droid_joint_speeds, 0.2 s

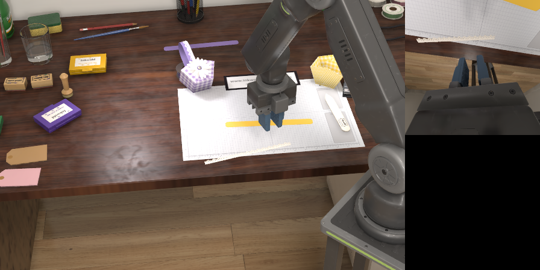R joints 14 36 114 1 31 10, 372 -141 850, 0 1 -100, -42 -91 -1, 20. Camera -302 823 1838, 51 -55 -66, -76 -65 -4

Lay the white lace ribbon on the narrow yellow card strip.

[0.32, 0.31, -0.08, -0.05, -0.22, 0.09, 0.79]
